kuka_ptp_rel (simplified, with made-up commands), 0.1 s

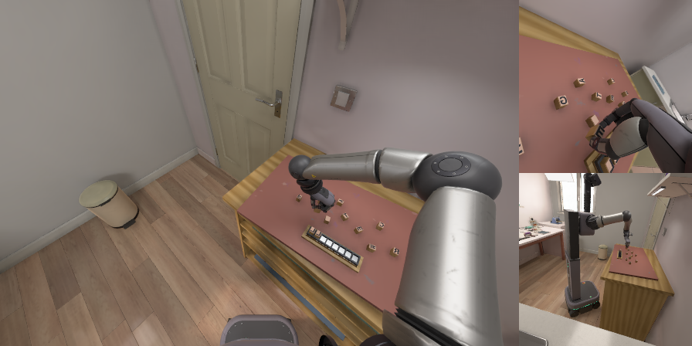R joints 115 32 42 98 99 89 -19, 463 -206 942, -1 4 -100, -30 -95 -4, 8, tips 12 24 104, 13 53 105, 6 37 55, -8 35 48. Torso joints 818. Base. Head 0 48. Camera 130 -1 1489, 67 0 -74, 0 -100 0

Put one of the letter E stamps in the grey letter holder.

PTP_REL {A1 -0.14, A2 2.14, A3 0.30, A4 -0.50, A5 4.60, A6 0.06, A7 6.86}
GRIP(0.0)
SET_thumb({thumb_x 0.0, thumb_y -1.0, thumb_z 0.0})
SET_index({index_x 0.0, index_y 1.0, index_z 0.0})
SET_middle({middle_x 0.0, middle_y -0.1, middle_z 1.2})
